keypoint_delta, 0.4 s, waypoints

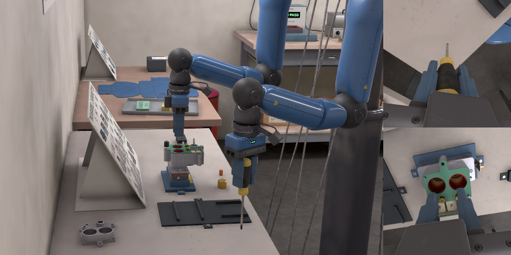R -30 571 1803, -1 100 0, -13 0 99, 29. L 141 569 1396, 0 100 0, 79 0 61, 29. Base. Camera 746, 1 30 96, 100 -2 0

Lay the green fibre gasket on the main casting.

R499486500502500500502500500 L500500500478499483524499518 B500500500
